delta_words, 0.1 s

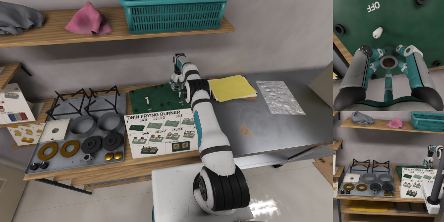R 85 790 810, 0 100 0, -57 0 82, 34, tips 0 -25 146, 25 -8 146, 15 21 146, -14 20 146, -23 -7 146. Base. Camera 896, 0 81 59, 100 0 0

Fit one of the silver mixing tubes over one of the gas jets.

R down 4 close 15t500520489i472509483m484475483r515477484l527511483 B500500500
